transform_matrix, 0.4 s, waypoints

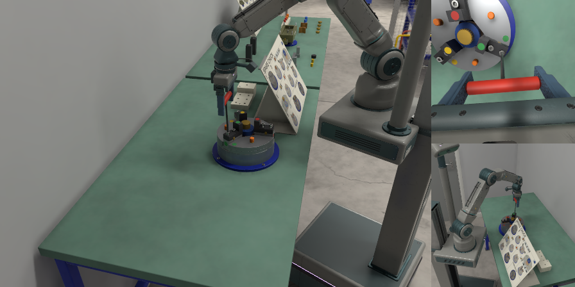R 377 481 1077, 1 0 -100, -39 92 0, 95. Base. Camera -357 1366 1679, 56 -62 -55, -76 -65 -4
matrix: -0.922 -0.387 0.014 0.377 -0.387 0.922 0.005 0.481 -0.015 -0.001 -1.000 1.077; gripper: 0.095
base: 0.000 0.000 0.000

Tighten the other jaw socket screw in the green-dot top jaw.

matrix: -0.925 0.380 0.015 0.377 0.380 0.925 -0.002 0.479 -0.015 0.004 -1.000 1.077; gripper: 0.085
